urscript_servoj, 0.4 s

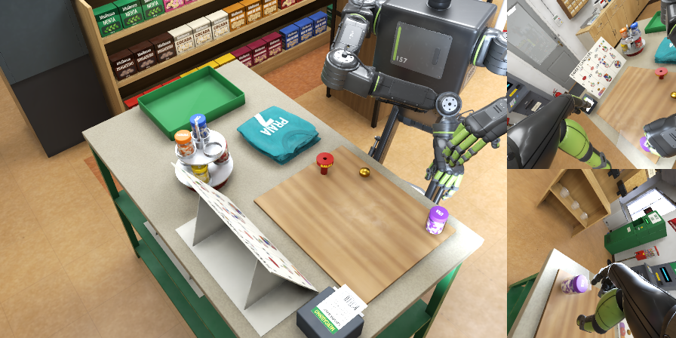R joints 90 -13 -100 96 -134 74 -122, 374 215 956, 28 -17 -94, 57 82 2, 41, tips 15 8 124, 15 86 125, 6 44 74, -10 40 66, -21 39 59. L joints 95 61 -56 99 98 -90 2, 466 272 1202, -1 0 -100, -77 64 1, 96, tips 15 12 123, 21 -106 124, 4 -106 125, -13 -107 122, -28 -104 102. Torso joints 438. Base. Camera 1328 368 1955, -53 -44 -73, -60 80 -6
servoj([1.5787, -0.2309, -1.7460, 1.6761, -2.3385, 1.2907, -2.1235]) # right
rq_move(145) # right
set_thumb([0.015, 0.008, 0.124]) # right
set_index([0.015, 0.086, 0.125]) # right
set_middle([0.006, 0.044, 0.074]) # right
set_ring([-0.010, 0.040, 0.066]) # right
set_little([-0.021, 0.039, 0.059]) # right
servoj([1.6499, 1.0618, -0.9783, 1.7274, 1.7163, -1.5746, 0.0296]) # left
rq_move(0) # left
set_thumb([0.015, 0.012, 0.123]) # left
set_index([0.021, -0.106, 0.124]) # left
set_middle([0.004, -0.106, 0.125]) # left
set_ring([-0.013, -0.107, 0.122]) # left
set_little([-0.028, -0.104, 0.102]) # left
set_torso([0.438])
set_base([0.000, 0.000, 0.0000])

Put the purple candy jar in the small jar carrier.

servoj([1.3835, -0.3156, -1.6550, 1.5518, -2.4490, 1.3045, -2.3671]) # right
servoj([1.6513, 1.0599, -0.9804, 1.7277, 1.7154, -1.5736, 0.0316]) # left
